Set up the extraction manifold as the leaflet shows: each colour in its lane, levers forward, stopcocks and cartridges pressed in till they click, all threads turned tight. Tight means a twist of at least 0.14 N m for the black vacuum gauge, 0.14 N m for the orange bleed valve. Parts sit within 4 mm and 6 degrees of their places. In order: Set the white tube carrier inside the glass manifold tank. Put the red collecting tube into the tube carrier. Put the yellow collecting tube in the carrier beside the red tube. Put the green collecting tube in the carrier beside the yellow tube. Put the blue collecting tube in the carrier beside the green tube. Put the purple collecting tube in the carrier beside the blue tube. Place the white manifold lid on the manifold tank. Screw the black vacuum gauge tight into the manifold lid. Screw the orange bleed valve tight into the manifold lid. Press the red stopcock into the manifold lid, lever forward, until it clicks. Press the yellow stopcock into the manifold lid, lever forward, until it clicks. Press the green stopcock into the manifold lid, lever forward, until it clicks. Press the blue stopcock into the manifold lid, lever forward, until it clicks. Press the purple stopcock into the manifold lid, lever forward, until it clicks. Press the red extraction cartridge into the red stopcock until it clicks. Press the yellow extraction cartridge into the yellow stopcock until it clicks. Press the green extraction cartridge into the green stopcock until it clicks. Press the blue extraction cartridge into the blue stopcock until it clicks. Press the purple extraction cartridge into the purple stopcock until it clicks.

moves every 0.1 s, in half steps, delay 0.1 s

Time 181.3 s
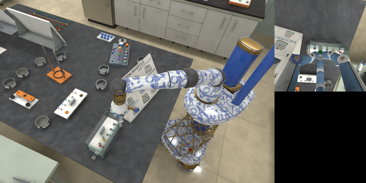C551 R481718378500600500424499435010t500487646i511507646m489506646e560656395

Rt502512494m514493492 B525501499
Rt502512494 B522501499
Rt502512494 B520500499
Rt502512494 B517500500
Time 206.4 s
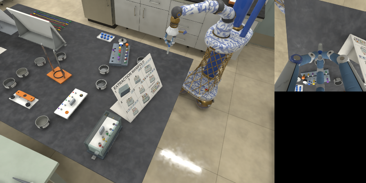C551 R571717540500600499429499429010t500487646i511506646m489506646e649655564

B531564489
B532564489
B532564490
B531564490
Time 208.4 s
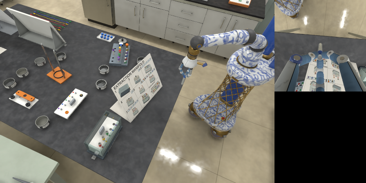C551 R586717463500600500423499436010t500487646i511506646m489506646e665655483

B514500499
B517501499
B520501499
B522501498
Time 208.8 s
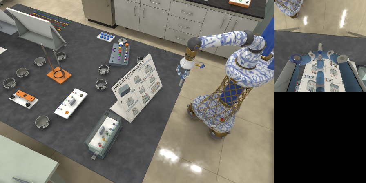C551 R581717459500600500423499437010t500487646i511506646m489506646e660655478

B525501498
B528501498
Rt500514492 B530501498
B532502498
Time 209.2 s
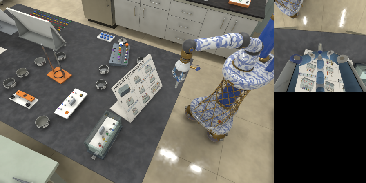C551 R572717453500600500422499437010t500487646i511506646m489506646e650655471

B534502498
B536502498
B537501498
B539501497
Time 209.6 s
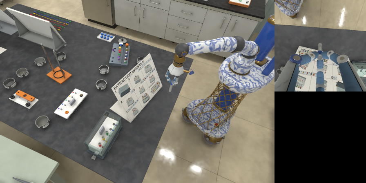C551 R560717444500600500422499437010t500487646i511506646m489506646e638655462

B541502497
B542502497
B543502498
B543502498
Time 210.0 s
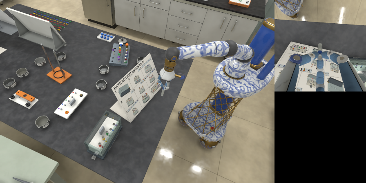C551 R546717434500600500421500438010t500487646i511506646m489506646e624655451

B544502497
B545502497
B545502497
B545502497
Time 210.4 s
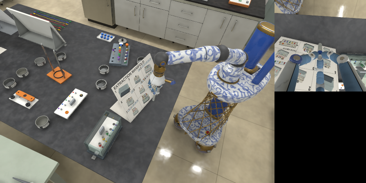C551 R530717424500600500421500439010t500487646i511506646m489506646e608655440

B545502497
B544502497
B544502497
B543502497
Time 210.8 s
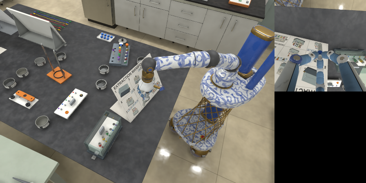C551 R514717413500600500420500440010t500487646i511506646m489506646e593655428

B542502497
B541502497
B540502498
B538502498
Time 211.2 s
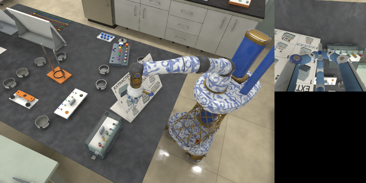C551 R499717403500600500420500440010t500487646i511506646m489506646e578655418

B536502497
B534501497
B533501498
B531501499
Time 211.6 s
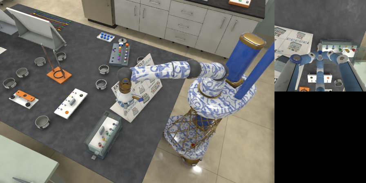C551 R487717395500600500419500441010t500487646i511506646m489506646e566655410

B528502498
B525501498
B523501498
B521501499
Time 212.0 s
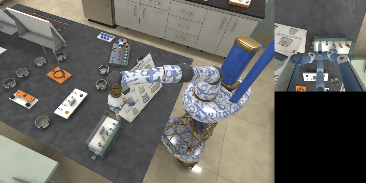C551 R477717389500600500419500441010t500487646i511506646m489506646e557655403

B518501499
B515501499
B512501499
B509500500
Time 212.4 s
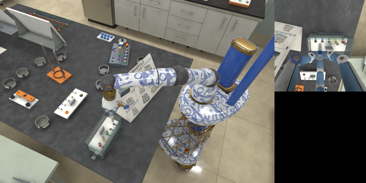C551 R471717385500600500419500441010t500487646i511506646m489506646e551655399

B506500500
hold
hold
hold
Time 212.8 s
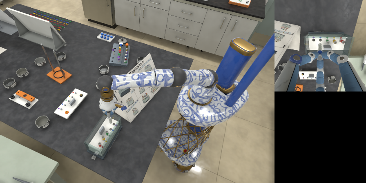C551 R469717384500600500419500442010t500487646i511506646m489506646e550655398

hold
hold
hold
R496516501500502500500
R492534500500504500500
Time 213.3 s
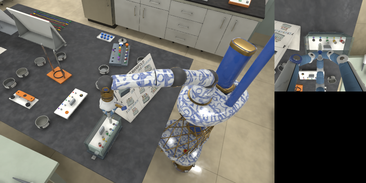C551 R469718384500600500419499442010t500487646i511506646m489506646e550656398

R494558499
R498572500
R500564500
R500546500
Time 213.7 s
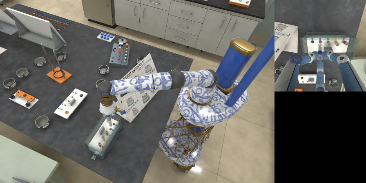C551 R468731384500600500418500443010t500487646i511506646m489506646e548660397

R500524500
hold
R500500500
hold
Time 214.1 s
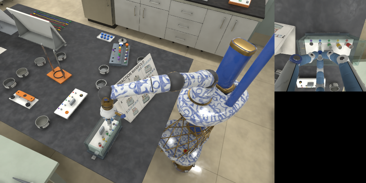C551 R468735384500600500418500443010t500487646i511506646m489506646e548660396

Ri487490491m512492493
R498504500
R496510503t501513493i488491492m511493494
R496514503
R498516500i488491493
